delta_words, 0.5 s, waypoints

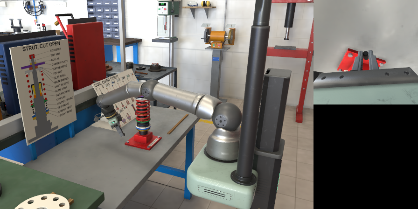R -210 716 1492, 39 92 6, -16 0 99, 14. Base. Camera 1483, 0 34 94, 100 1 0

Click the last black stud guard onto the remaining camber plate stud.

R left 76 up 179 near 6 tipnear 6 ccw 6 tipleft 29 close 14 B500500500
